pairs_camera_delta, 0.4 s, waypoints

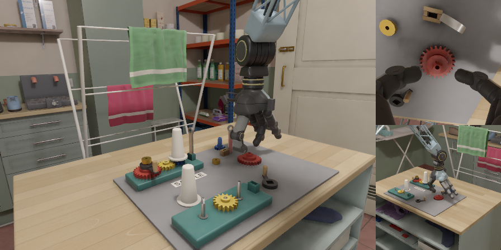R 188 66 701, 3 96 26, 70 -21 68, 51, tips 0 -38 161, 30 122 159, 0 36 163, -30 124 157. Camera 1163, -3 -97 -26

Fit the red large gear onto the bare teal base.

position x=-1 y=+19 z=+5 rotation rx=-0.2 ry=+0.3 rz=+0.1 grip=-11 thumb thumb_x=+0 thumb_y=+6 thumb_z=-3 index index_x=+0 index_y=+2 index_z=-2 middle middle_x=+0 middle_y=-5 middle_z=-3 ring ring_x=+0 ring_y=+0 ring_z=+0
